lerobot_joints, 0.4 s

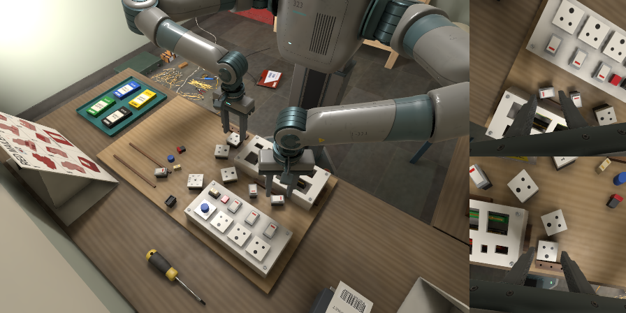R joints 94 26 -103 123 -93 79 95, 468 -68 69, 0 0 -100, 3 -100 0, 58. L joints 104 36 -115 106 97 -71 -77, 589 182 85, 0 -1 -100, 59 -81 1, 48. Torso joints 709. Base. Camera 950 320 727, -48 -39 -79, -60 80 -3
{"right_j1.pos": 94.3, "right_j2.pos": 26.0, "right_j3.pos": -102.9, "right_j4.pos": 122.7, "right_j5.pos": -92.8, "right_j6.pos": 78.8, "right_j7.pos": 94.9, "right_grip.pos": 45, "left_j1.pos": 104.4, "left_j2.pos": 35.6, "left_j3.pos": -115.0, "left_j4.pos": 106.2, "left_j5.pos": 96.9, "left_j6.pos": -70.6, "left_j7.pos": -77.1, "left_grip.pos": 38, "t1.pos": 709.3, "forward.pos": 0.0, "left.pos": 0.0, "turn_left.pos": 0.0}

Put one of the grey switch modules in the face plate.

{"right_j1.pos": 94.3, "right_j2.pos": 26.0, "right_j3.pos": -102.9, "right_j4.pos": 122.7, "right_j5.pos": -92.8, "right_j6.pos": 78.8, "right_j7.pos": 94.9, "right_grip.pos": 45, "left_j1.pos": 102.0, "left_j2.pos": 35.0, "left_j3.pos": -115.9, "left_j4.pos": 105.5, "left_j5.pos": 94.5, "left_j6.pos": -69.3, "left_j7.pos": -76.0, "left_grip.pos": 38, "t1.pos": 709.3, "forward.pos": 0.1, "left.pos": -0.1, "turn_left.pos": 0.0}
